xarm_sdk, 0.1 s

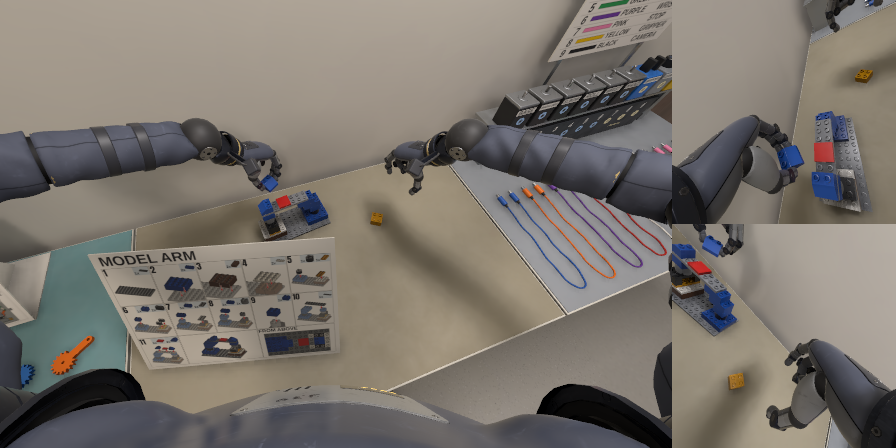R 597 -147 158, 0 0 -100, 80 60 0, 45, tips 14 5 122, 15 88 122, 6 44 74, -10 40 66, -21 39 60. L 590 190 155, -1 1 -100, -84 55 1, 26, tips 15 -26 124, 23 -67 125, 7 -67 125, -10 -42 56, -22 -42 51. Base. Head 2 57. Camera 121 2 691, 54 2 -84, 3 -100 0
right.set_servo_cartesian([597.4, -146.6, 158.2, 180.0, 0.1, 126.5])
right.set_gripper_position(401)
right.move_thumb(13.9, 5.4, 121.5)
right.move_index(14.7, 87.8, 122.4)
right.move_middle(6.3, 43.6, 74.1)
right.move_ring(-9.6, 40.5, 66.1)
right.move_little(-21.1, 38.9, 59.7)
left.set_servo_cartesian([590.1, 189.8, 155.1, 179.4, 0.0, -123.2])
left.set_gripper_position(230)
left.move_thumb(15.4, -25.8, 124.4)
left.move_index(23.3, -66.8, 125.2)
left.move_middle(6.8, -66.7, 125.4)
left.move_ring(-10.0, -42.1, 56.2)
left.move_little(-21.9, -41.9, 50.8)
base.move(0.0, 0.0, 0.0)
head.move(1.7, 57.3)

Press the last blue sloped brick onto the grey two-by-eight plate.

right.set_servo_cartesian([597.0, -146.2, 158.4, 179.9, 0.1, 126.5])
right.set_gripper_position(398)
right.move_thumb(13.9, 5.2, 121.5)
right.move_index(14.7, 87.7, 122.5)
right.move_middle(6.3, 43.3, 74.6)
right.move_ring(-9.6, 40.8, 65.6)
right.move_little(-20.8, 38.8, 59.7)
left.set_servo_cartesian([592.9, 163.6, 159.7, 179.5, 0.0, -113.9])
left.set_gripper_position(100)
left.move_thumb(18.1, -50.8, 116.4)
left.move_index(21.7, -54.9, 121.9)
left.move_middle(5.5, -54.5, 120.3)
left.move_ring(-10.5, -41.6, 56.9)
left.move_little(-21.4, -41.5, 51.0)
